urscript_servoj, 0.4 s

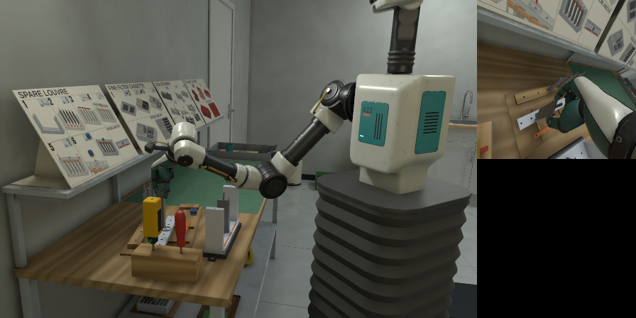R joints 29 19 89 -19 -103 66, 498 -454 194, 5 0 -100, 19 -98 1, 26, tips 15 19 124, 15 74 125, 6 45 63, -10 42 56, -22 41 51. Torso joints 449. Base. Camera 838 647 580, -48 -84 -23, -87 49 2
servoj([0.5026, 0.3306, 1.5451, -0.3270, -1.7893, 1.1530])
rq_move(186)
set_thumb([0.015, 0.019, 0.124])
set_index([0.015, 0.074, 0.125])
set_middle([0.006, 0.045, 0.063])
set_ring([-0.010, 0.042, 0.056])
set_little([-0.022, 0.041, 0.051])
set_torso([0.449])
set_base([0.000, 0.000, 0.0000])

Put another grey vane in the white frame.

servoj([0.1854, 0.4364, 2.0244, -0.1265, -1.8569, 1.0238])
rq_move(227)
set_thumb([0.016, 0.037, 0.121])
set_index([0.017, 0.057, 0.122])
set_middle([0.006, 0.044, 0.063])
set_little([-0.021, 0.041, 0.051])
set_base([0.000, 0.000, -0.0001])
